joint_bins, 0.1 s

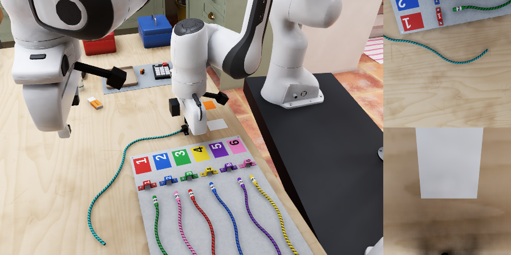R joints 40 10 -4 147 2 23 24, 424 -97 22, 0 0 -100, -18 98 0, 30. L joints 14 17 8 97 -2 66 22, 661 130 243, 0 0 -100, 0 100 0, 80. Camera 496 619 592, -8 -77 -63, -99 11 0

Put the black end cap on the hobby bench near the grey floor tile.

128 129 128 128 128 127 128 94 128 128 128 128 128 128 128 255
